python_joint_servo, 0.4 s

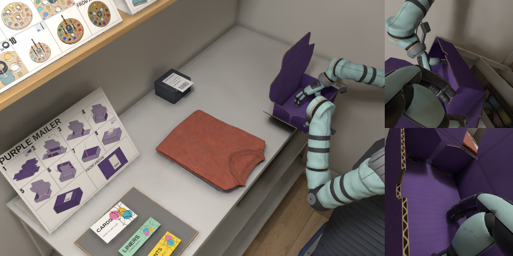R joints 36 39 -29 102 77 -79 13, 504 -144 14, 2 1 -100, 63 77 1, 69, tips 13 -2 104, 17 80 105, 4 80 105. L joints 29 8 -21 128 72 -122 9, 405 31 102, 32 4 -95, -23 97 -3, 29, tips 12 -18 104, 18 -60 105, 3 -61 105. Torso joints 240. Base. Camera -23 1058 1140, 49 -48 -72, -70 -71 0
right.servo_j([0.628, 0.679, -0.501, 1.772, 1.348, -1.384, 0.218])
right.gripper.move(0.069)
right.move_thumb(0.013, -0.002, 0.104)
right.move_index(0.017, 0.080, 0.105)
right.move_middle(0.004, 0.080, 0.105)
left.servo_j([0.503, 0.144, -0.375, 2.230, 1.265, -2.129, 0.149])
left.gripper.move(0.029)
left.move_thumb(0.012, -0.018, 0.104)
left.move_index(0.018, -0.060, 0.105)
left.move_middle(0.003, -0.061, 0.105)
torso.move(0.240)
base.move(0.000, 0.000, 0.000)

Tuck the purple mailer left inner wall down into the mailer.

right.servo_j([0.627, 0.668, -0.510, 1.745, 1.343, -1.379, 0.204])
right.gripper.move(0.072)
right.move_thumb(0.014, 0.000, 0.105)
right.move_middle(0.003, 0.088, 0.106)
left.servo_j([0.210, 0.306, -0.540, 2.415, 0.754, -1.611, -0.208])
left.gripper.move(0.031)
left.move_middle(0.003, -0.062, 0.105)
